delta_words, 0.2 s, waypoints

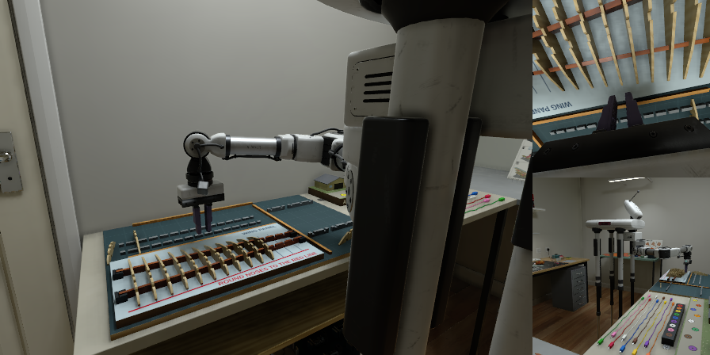R -168 311 710, 1 100 -1, -86 1 -50, 16. Base. Camera 388, 0 24 97, 100 0 0

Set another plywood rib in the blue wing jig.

R left 57 away 10 tipaway 0 B500500500
